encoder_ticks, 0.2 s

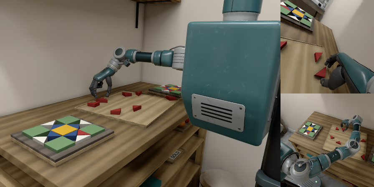R joints 80 30 -79 48 113 -67 -61, 698 -138 45, 1 3 -100, 33 94 3, 44, tips 15 17 125, 24 76 126, 6 76 126, -10 40 66, -21 39 60. Torso joints 635. Base. Camera -108 494 330, 64 -73 -26, -74 -67 5
2963,2394,1149,2596,3329,1284,1358,44,15,17,125,24,76,126,6,76,126,-10,40,66,-21,39,60,635,0,0,2048

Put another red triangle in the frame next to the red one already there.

2953,2390,1153,2591,3328,1289,1348,44,15,17,125,24,76,126,6,76,126,-10,40,66,-21,39,60,635,0,0,2048
